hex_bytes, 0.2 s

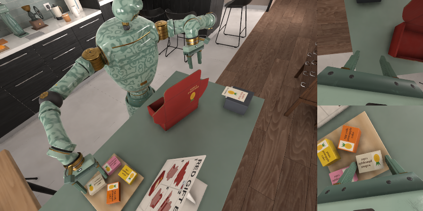R -355 641 145, 28 89 -35, -80 1 -60, 84. L 154 504 729, 14 97 -20, -82 0 -58, 59. Base. Camera 674, -9 76 65, 99 12 0

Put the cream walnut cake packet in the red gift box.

7FC8037FA80080080067D800800800800800800764800800800
